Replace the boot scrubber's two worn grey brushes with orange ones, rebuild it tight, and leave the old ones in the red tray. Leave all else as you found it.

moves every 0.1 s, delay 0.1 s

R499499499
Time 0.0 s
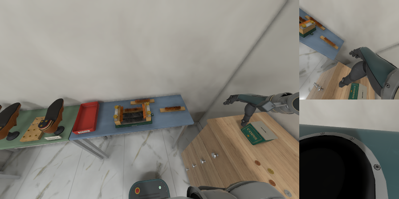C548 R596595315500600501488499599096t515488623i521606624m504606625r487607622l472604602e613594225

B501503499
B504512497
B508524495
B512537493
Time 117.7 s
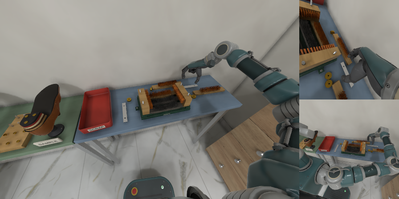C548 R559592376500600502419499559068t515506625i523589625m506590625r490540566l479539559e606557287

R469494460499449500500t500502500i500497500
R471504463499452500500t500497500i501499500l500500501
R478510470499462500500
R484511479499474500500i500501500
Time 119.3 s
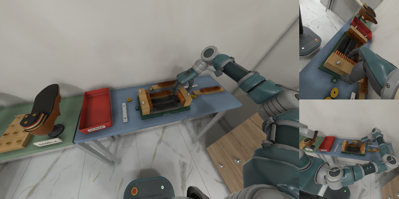C548 R545601356500600501403500476066t515506625i523587625m506588626r490540566l479539560e602561292

R499503499
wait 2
Rt500505500i500494500m500494500
Rt500510500i500488500m500489500
Rt500511500i500489500m500489500
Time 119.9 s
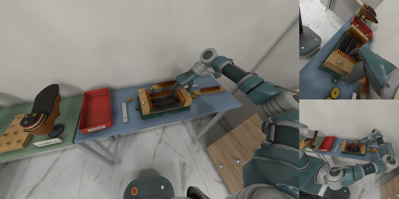C548 R545603356500600501403500476064t515507625i523586625m506586626r490540566l479539560e602562292

Rt500503500i500499500m500499500
Rt500505500i500498500m500498499r500500499l500500499
Rt501514498i499494499m500494498r500500497l501500497
Rt501519497i499490499m500490497
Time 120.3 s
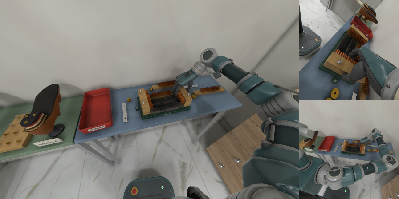C548 R545603356500600501403500476054t515512625i524581625m506582626r490540566l478539560e602562292

Ri499490499r500500497l501501497
Rt501520497i499487499m500488498r500500497l501500497
Rl500500498
Rr500500497l500500498
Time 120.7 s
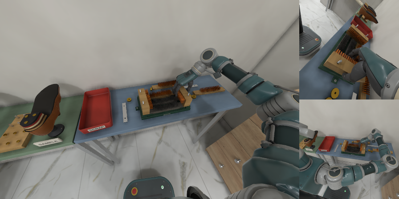C548 R545603356500600501403500476052t515514624i523580625m506581625r490540562l479540556e602562292

Rl500500498
Rr500501497l500501498
hold
R500493499
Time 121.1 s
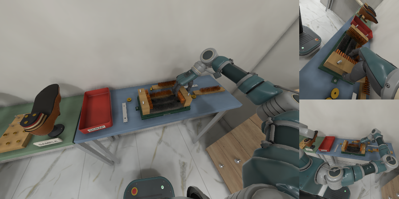C548 R545603356500600501403500476052t515514625i524580626m507580626r490540559l479540553e602562292

R500482499r499501499l500501498
R499472499
R499467499500500500500
R499466499m499488497r500501499l500501500
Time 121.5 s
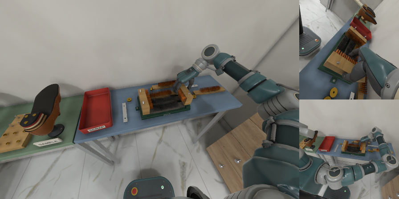C548 R545597356500600501403500476052t515514625i524580626m507580626r490542557l478541551e602560292

R499465500e496485506
R500466500
R502468499500501500500
R512475499500506500500
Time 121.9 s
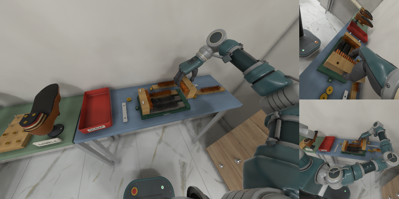C548 R545583356499600501403500476052t515513625i523580626m506580625r490542556l478542551e600555294

R527484500500514500500
R543495500500523500500
R554505500500528500500
R559513500500530500500e526503462
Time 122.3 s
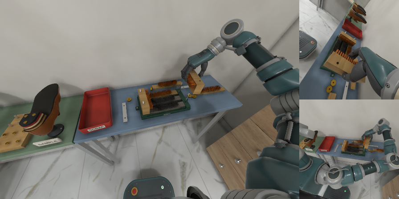C548 R556577357499600501400499495052t515513625i523580626m506580625r490542556l478542551e605553288

R559517500500531499500e523501462
R557519500500531499500
R557521500500530499500
R557523500501529500500
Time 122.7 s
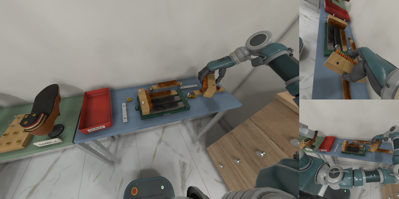C548 R580584358499600500407499538052t515513625i523580626m506580625r490542556l478542551e615554273

R556525500501529500500
R553528500500528499500
R551531501500527499500
R543532500500523499500
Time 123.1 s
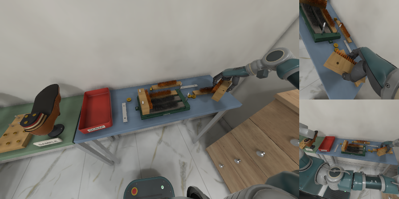C548 R604595359499600501431499572052t515513625i523580626m506580625r490542556l478542551e619556262

R531530499500516500500
R516525499501509500500
R506518499
R500510499
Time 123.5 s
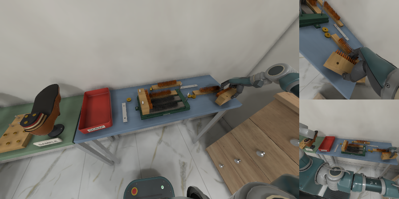C548 R618608359499600501451499587052t515513625i523580626m506580625r490542556l478542551e620557258

R498503499
R498499499500500499500
hold
hold
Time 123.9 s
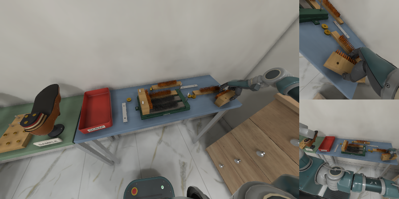C548 R618611359499600501452499588052t515513625i523580626m506580625r490542556l478542551e620557258

hold
hold
hold
R498498500
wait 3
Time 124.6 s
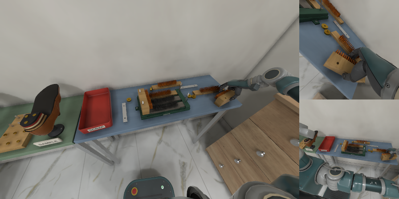C548 R618611359500600501452499588052t515513625i523580626m506580625r490542556l478542551e620557258

Rt500516498i500491499m500492499
Rt500505500i500497500m500497500
Rt500499500i500501500m500501500
Rt500499500
Rt500499500i500502500m500502500
Rt500498500i500503500m500502500
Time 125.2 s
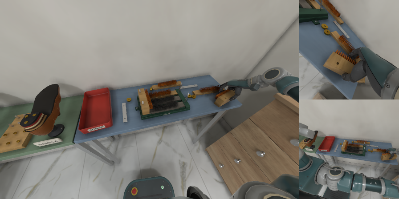C548 R618611359500600501452499588056t515511625i524581626m506581626r490542556l478542551e620557258

Rt500495500i500506500m500505500r500499501l500499501
Rt500495500m500505500r500497503l500500503
Rt500497500r500498506l500499504
Rl501497504
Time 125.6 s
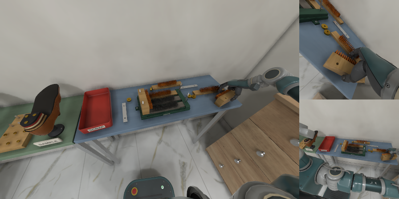C548 R618611360500600501452499588066t515506625i524587626m506586626r490540558l478541553e620557258

Rr500500503l501498504
Rr500500502l501499503
Rt500501500r500500502
Rr500500502l500500502
R499497499r500500502
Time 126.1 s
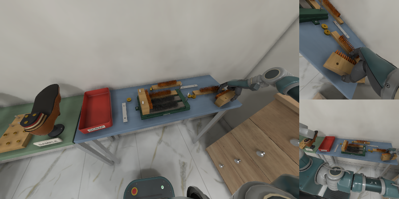C548 R618611360500600501452499588066t515506625i524587626m506587626r490540564l479539558e620557258

R499490499r500500502
R499482499
R498477498
R496477498500499500500
